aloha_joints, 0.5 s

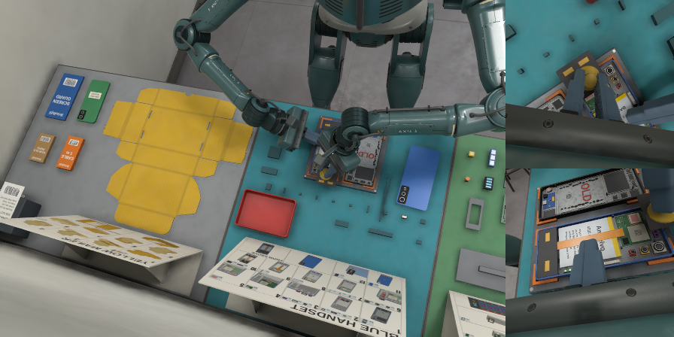R joints 32 52 -61 113 -84 42 -56, 367 -61 31, 4 83 -55, 100 -5 1, 0. L joints 72 21 -88 101 60 -69 35, 457 -33 61, 26 -31 -91, -74 -67 2, 14. Torso joints 377. Base. Camera 830 98 1178, -28 -27 -92, -24 95 -20
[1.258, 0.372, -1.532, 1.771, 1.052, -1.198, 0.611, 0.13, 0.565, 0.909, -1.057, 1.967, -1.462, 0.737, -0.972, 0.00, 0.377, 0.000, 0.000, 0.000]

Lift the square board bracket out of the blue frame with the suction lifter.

[1.264, 0.252, -1.512, 1.315, 1.196, -1.070, 0.269, 0.00, 0.565, 0.902, -1.072, 1.954, -1.485, 0.744, -0.960, 0.00, 0.377, 0.000, 0.000, 0.000]
